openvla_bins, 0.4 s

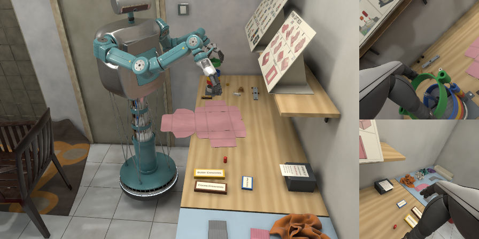R 169 -154 1332, 35 78 52, 16 50 -85, 96, tips 15 -17 120, 21 110 123, 4 111 122. L 252 -425 2073, 5 84 53, -99 -2 12, 96, tips 14 14 122, 20 -100 126, 4 -99 125. Base. Camera 988, -5 -85 -53

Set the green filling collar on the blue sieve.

128 128 128 128 128 128 255 128 128 128 128 128 128 128 128 128 130 152 143 128 128 128 222 128 128 128 128 128 128 128 128 128 128 128 128
